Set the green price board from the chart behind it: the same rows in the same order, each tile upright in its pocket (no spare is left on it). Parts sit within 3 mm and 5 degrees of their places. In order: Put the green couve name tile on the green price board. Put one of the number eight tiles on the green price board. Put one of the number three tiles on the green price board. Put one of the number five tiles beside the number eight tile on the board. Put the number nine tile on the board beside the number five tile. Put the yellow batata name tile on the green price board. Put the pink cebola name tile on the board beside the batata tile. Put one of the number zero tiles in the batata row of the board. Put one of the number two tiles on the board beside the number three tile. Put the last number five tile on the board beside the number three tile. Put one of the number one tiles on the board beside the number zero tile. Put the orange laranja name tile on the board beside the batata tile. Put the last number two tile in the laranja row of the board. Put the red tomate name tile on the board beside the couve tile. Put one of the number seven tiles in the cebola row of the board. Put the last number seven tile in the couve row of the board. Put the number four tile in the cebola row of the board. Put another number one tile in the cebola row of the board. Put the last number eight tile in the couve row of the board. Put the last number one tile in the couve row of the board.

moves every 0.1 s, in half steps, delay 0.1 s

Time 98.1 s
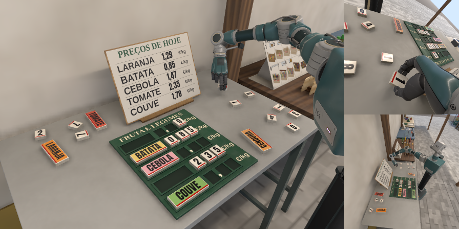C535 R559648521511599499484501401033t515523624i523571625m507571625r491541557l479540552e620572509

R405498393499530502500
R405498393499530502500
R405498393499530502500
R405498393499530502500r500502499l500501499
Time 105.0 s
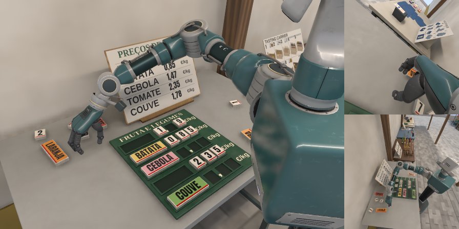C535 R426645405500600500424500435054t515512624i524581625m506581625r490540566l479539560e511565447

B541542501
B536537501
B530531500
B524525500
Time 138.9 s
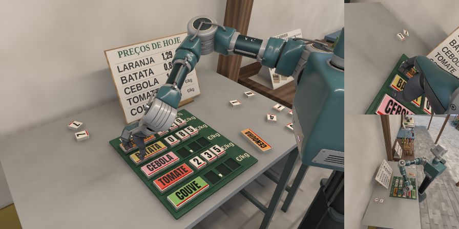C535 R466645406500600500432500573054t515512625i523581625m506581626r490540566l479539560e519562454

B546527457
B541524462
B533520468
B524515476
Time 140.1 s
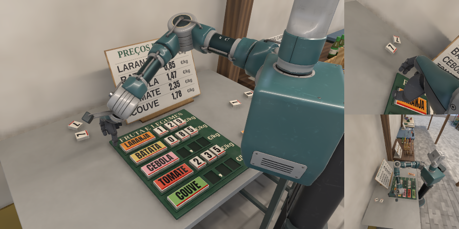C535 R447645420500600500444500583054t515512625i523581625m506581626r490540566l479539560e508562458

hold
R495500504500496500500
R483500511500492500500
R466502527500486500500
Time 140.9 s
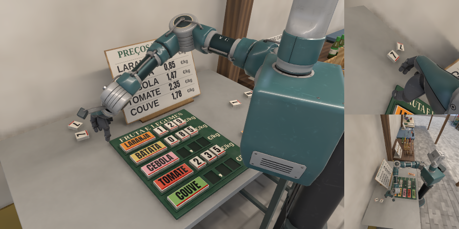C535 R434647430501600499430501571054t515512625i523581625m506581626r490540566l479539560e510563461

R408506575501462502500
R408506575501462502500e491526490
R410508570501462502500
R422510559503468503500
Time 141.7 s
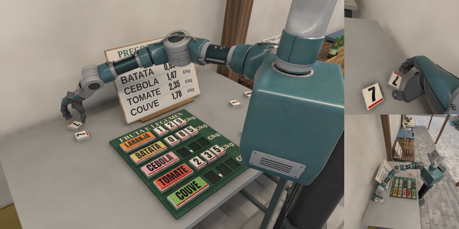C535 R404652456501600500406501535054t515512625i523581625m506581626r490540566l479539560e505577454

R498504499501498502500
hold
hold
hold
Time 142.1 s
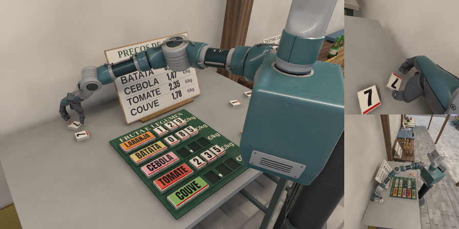C535 R403653456500600500406500534054t515512625i523581625m506581626r490540566l479539560e505578454

hold
hold
R503498495
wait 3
R505506494
R504512493500498500500
R504520493
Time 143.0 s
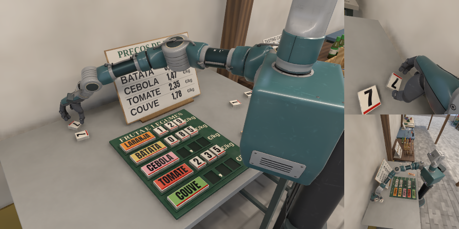C535 R403654456500600500406500534054t515512625i523581625m506581626r490540566l479539560e505579453

R503520495t500503499i500497500m500497499
R503518497t500505499i500495500m500494499
R503512497t500505500
Rt500504500i500495500m500495500
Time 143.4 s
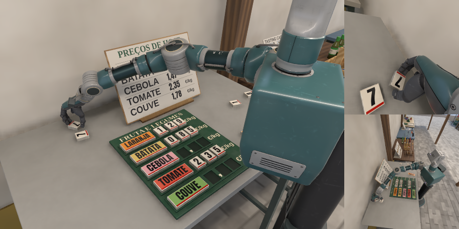C535 R403658455500600500406500533047t515516624i523578625m506578625r490540566l479539560e505582452

Rt500504500i500496500m500496500
Rt500502500i500499500m500499500
Rt500508499i500498499m500498499r500500498l500500498
R503496497t501513498i500495499m500495499r500500497
R503476497t501514497i500494499l501500497
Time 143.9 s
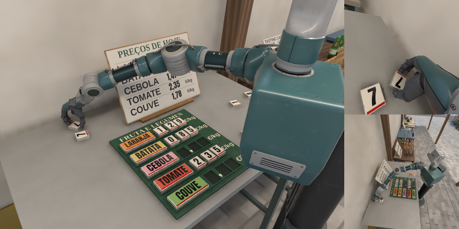C535 R403659455500600500406500533043t515518624i523576625m506575625r490540565l479539559e505582452

R503456497t501514497i500492499m500492498r500500497e500472508
R512450492500494500500t501514498i499492499r500500497l501500497
R525460486500486500500
R548474478500474500500r500500497l500500498
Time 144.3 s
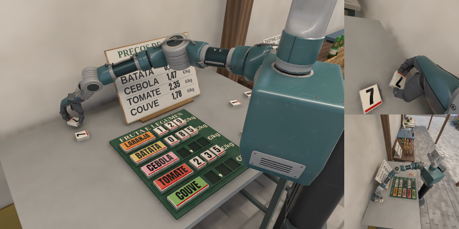C535 R404651454500600500405500530041t516519624i524575625m507575625r491540561l479539556e507575457

R568484469500460500500r500500497l500500498
R592492460502444499500e567484572
R612496454500434500500r499501498l500501498e580488574
R626500452500426500500e588494570
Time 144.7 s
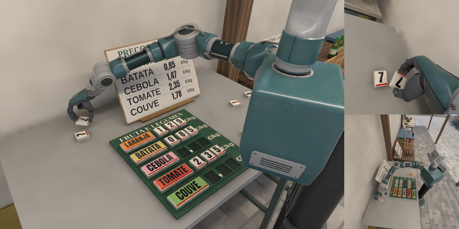C535 R419649448500600501400500499041t516519624i523575625m507575625r491540558l479539553e521571472

R630500453499424498500
R631502455499422498500r500501499l500501499
R632502459499422498500
R633500464499422498500
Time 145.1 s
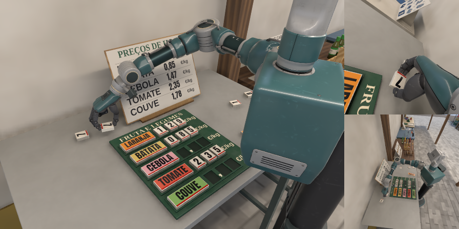C535 R445648440500600500414500448041t516519624i523575625m507575625r490541557l478541552e539573483

R635500468499422498500r500501499l500501499
R636502472499422498500e569518523
R634502475499422498500e564510519
R635502478499420498500r499502499e554506513
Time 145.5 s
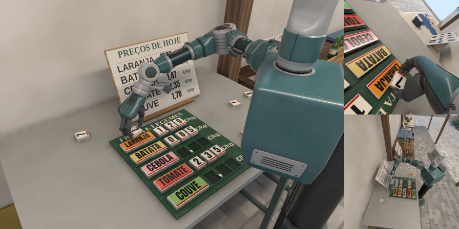C535 R473648434499600501454500411041t516519624i523575625m507575625r490542556l478542551e554576488

R635500483499420498500e553504511
R636502489499422498500e553500509
R637502491499424498500
R636502495501424496500
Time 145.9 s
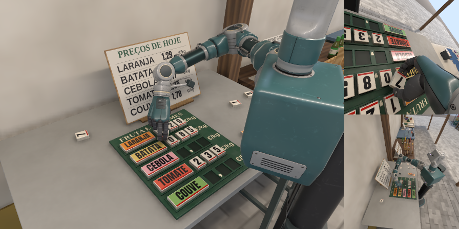C535 R500648431499600500507500400041t516519624i523575625m507575625r489543555l478542551e566576490

R629504499501426498500
R611506500501436498500
R590508502501450498500
R561510503501466498500
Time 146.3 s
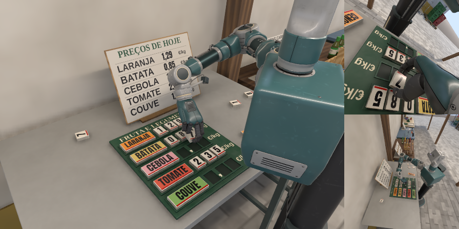C535 R525649431499600500552500415041t516519624i523575625m507575625r489543555l478542551e575576491

R538512501499478498500
R518508499
R506502498501496498500
hold
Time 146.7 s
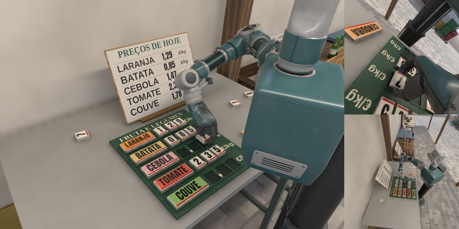C535 R532651432499600499563500422041t516519624i523575625m507575625r489543555l478542551e576577491

hold
R501500498
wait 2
R501502498
hold
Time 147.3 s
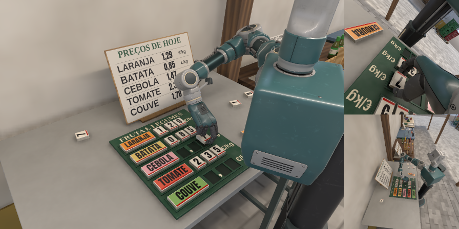C535 R532651432500600500564500423041t516519624i523575625m507575625r489543555l478542551e576577491

hold
R499498498
hold
R499500498
R501506498
R501510498e498496501
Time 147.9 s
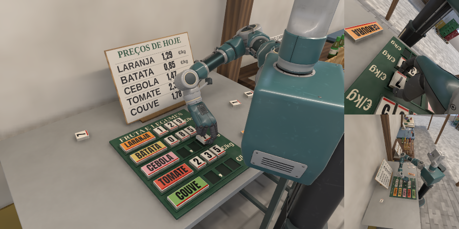C535 R532651432500600500564500423041t516519624i523575625m507575625r489543555l478542551e576577491

R501514498
R501512498t501507499i500497500m500496499
R501510496t500501500i500499500m500499500
Rt500499500i500501500m500501500
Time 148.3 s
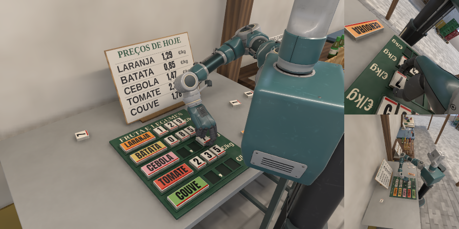C535 R532654432500600500563500423042t516518624i524575625m507575625r489543555l478542551e574577491

R501502498t500499500i500502500m500502500
Rt500498500i500503500m500503500
Rt500497500i500503500m500503500
Rt500496500i500503500m500503500
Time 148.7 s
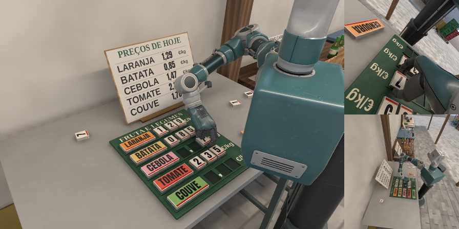C535 R532654432500600500564500423047t516516624i524578625m507578625r489543555l478542551e575577491

Rr500498504l501498503
Rm500502500l500499503
R499498496i500501500r500498507l500499504
Rt499500500r500500504l500499502
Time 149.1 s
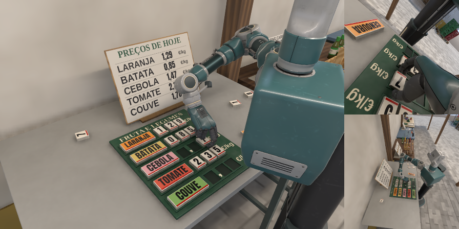C535 R532654432500600500564500423053t516513624i524580625m507580625r490541559l478541554e574577491

Rr500500503l501498504
Rr500500502l501499504
Rr500500502l501499504
R501496498r500500502
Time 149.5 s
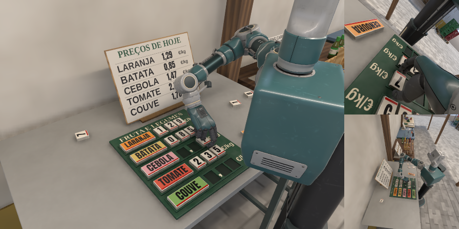C535 R532654432500600500564500423053t515513624i524581625m507581625r490541563l478539558e574577491

R501484498r500500502
R499472498
R491470498500504500500r500499501
R477474499500510500500
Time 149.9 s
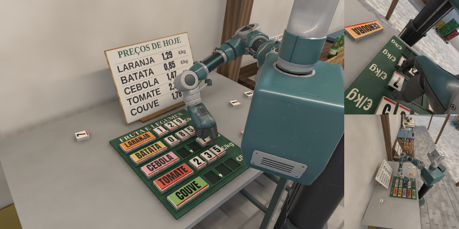C535 R532651432500600500563500423053t515513624i524581625m507581625r490541565l479539560e575576491

R452482500498520501500
R430490502499530502500
R403496504499542502500
R385498505499550502500e453502497
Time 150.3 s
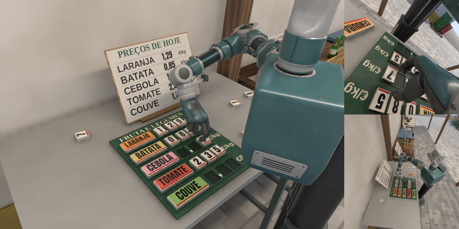C535 R520647433499600499550500413053t515513624i524581625m507581625r490540566l479539560e570576491

R373498507499556504500e444498494
R369498508500558506500
R368498506500558506500
R368498506499558504500
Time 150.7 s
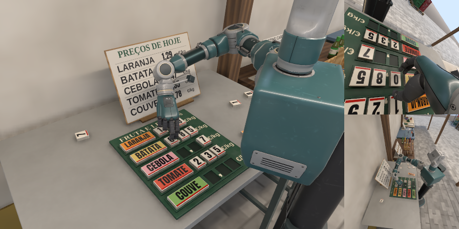C535 R494648434497600499512500401053t515513624i524581625m507581625r490540566l479539560e558577489

R366498506501558504500e437502483
R366498506502558506500e434496480
R366496506502558506500e432494476
R368498506502558506500e433498472
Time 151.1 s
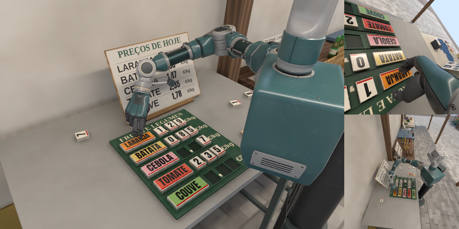C535 R466648436496600501472500404053t515513624i524581625m507581625r490540566l479539560e543577485

R368498506502558506500e427498465
R368498504504558505500e423492458
R368500506504556505500e416488450
R374504504504554505500e418494443
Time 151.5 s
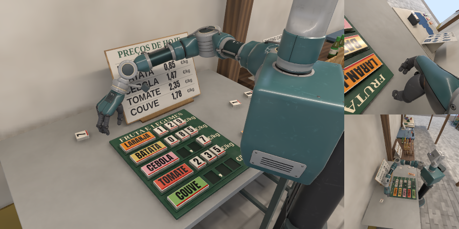C535 R438648438495600504436500423053t515513624i524581625m507581625r490540566l479539560e527575476

R391508505504548505500e424500441
R413514503505538503500
R442522503503526503500
R466528500503516503500
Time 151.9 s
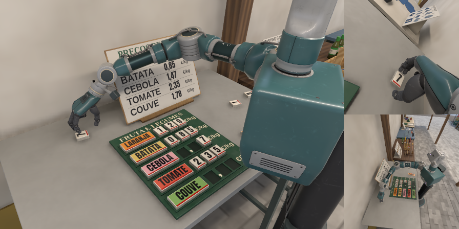C535 R417650440496600508415500447053t515513624i524581625m507581625r490540566l479539560e514576465

R485520500502508501500
R496506499502504501500
hold
hold
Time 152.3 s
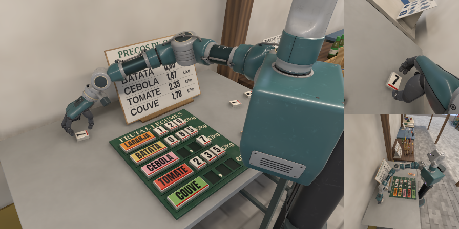C535 R414654440495600509412500452053t515513624i524581625m507581625r490540566l479539560e512577463

hold
hold
R501506496500498500500
R502512493
R503520495
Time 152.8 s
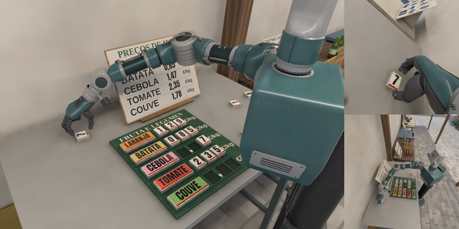C535 R414654440495599509413500451053t515513624i524581625m507581625r490540566l479539560e512579463

R501522498t500503500i500497500m500497500
R501520498t500505500i500495500m500495500
R501512496i500495500
R503506497t500505500i500495500m500495500
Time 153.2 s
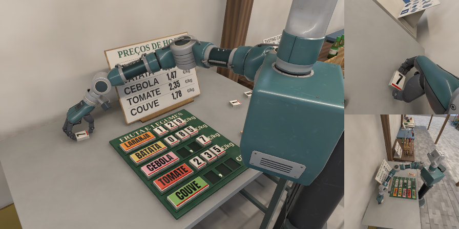C535 R414659440495600509413500451047t515516624i524577625m507577625r490540566l479539560e512581462

Rt500501500i500499500m500499500
Rt501505500i500498500m500498500l500500499
Rt501511498i500496499m499496499r500500497l501500498
R501494498t501515497i499494499m499494498l501500497
R501470498i499494499r500500497
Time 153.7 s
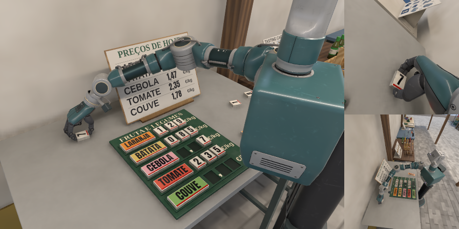C535 R414659440495600509413500451042t515518624i524575625m506576625r490540564l479539558e512581462

R503444495t501514498i499491499m500492498r500500497l501501497e500464508
R509438489500504500500
R518448476500510500500r500500497l500500498
R536466458500518500500i500493499r500501497l500500498
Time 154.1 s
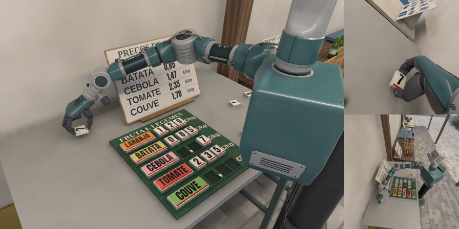C535 R415650439495600509412500453041t515518624i523574625m506575625r490540561l479540555e513572465

R550478443500526500500
R560492434499532498500m500494499r500501497l500501498e508458506
R560498430499534498500e512498511
R560502430499534498500e513532515
